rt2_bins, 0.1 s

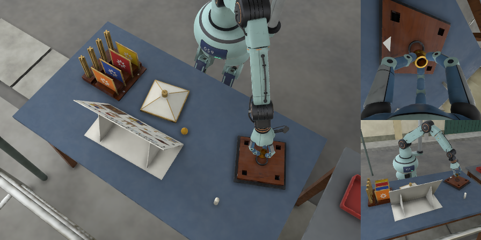R 466 427 111, 14 30 -94, 98 7 17, 24, tips 0 -19 147, 18 10 147, -18 10 148. Base. Camera 1076 368 1404, -39 -22 -89, -48 88 0

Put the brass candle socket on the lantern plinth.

0 129 129 124 128 128 128 237 128 128 128 128 128 128 128 128 128 128 128 128
